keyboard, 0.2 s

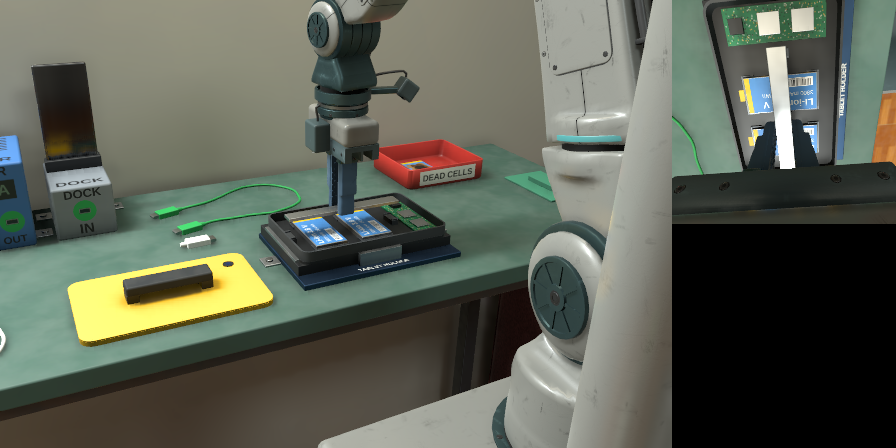R 11 340 830, 0 100 1, 43 1 -90, 17. Base. Camera 409, 1 41 91, 100 -1 0

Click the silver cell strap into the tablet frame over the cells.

> a1 f8 x17
